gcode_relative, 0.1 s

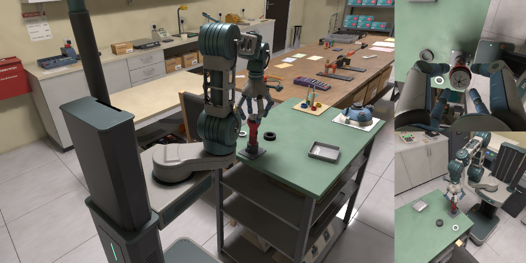R 463 -74 189, 0 0 -100, -79 61 0, 69, tips 0 -44 158, 44 0 157, 0 44 157, -44 0 158. Base. Camera -414 -586 690, 62 60 -49, 67 -74 -6

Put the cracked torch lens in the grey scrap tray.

G91 G1 X0.0 Y0.0 Z0.0 A0.0 B0.0 C0.0 S66.9
M100 (thumb) 0.0 2.2 0.0
M100 (index) -2.5 0.0 0.0
M100 (middle) 0.0 -3.3 0.0
M100 (ring) 3.5 0.0 0.0
